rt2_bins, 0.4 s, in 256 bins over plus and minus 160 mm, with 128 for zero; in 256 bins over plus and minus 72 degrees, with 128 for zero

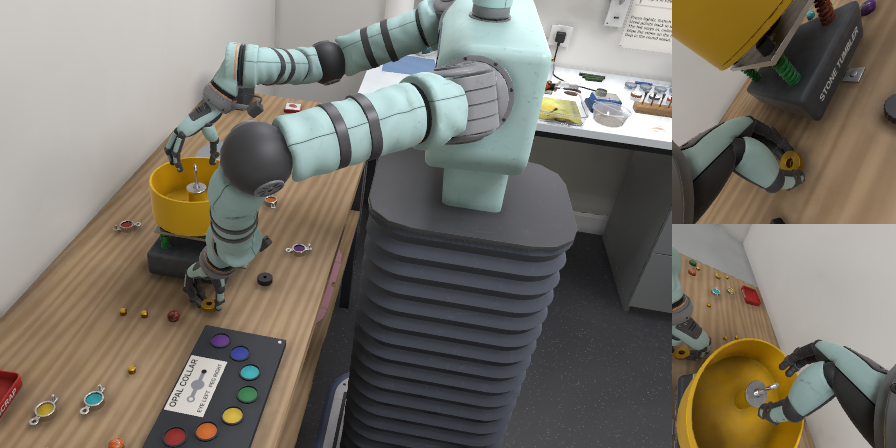R 496 94 227, 0 0 -100, 82 58 0, 50, tips 13 8 105, 18 71 106, 3 70 105. L 429 237 16, -12 4 -99, -93 35 12, 24, tips 13 -19 105, 18 -56 105, 3 -56 105. Base. Camera 99 1081 822, 10 -82 -57, -98 -17 7

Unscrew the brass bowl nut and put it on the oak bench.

0 127 128 89 128 128 128 96 128 128 128 128 128 128 128 128 128 128 128 128 128 128 128 147 128 133 129 128 124 128 128 123 128 128 128 128
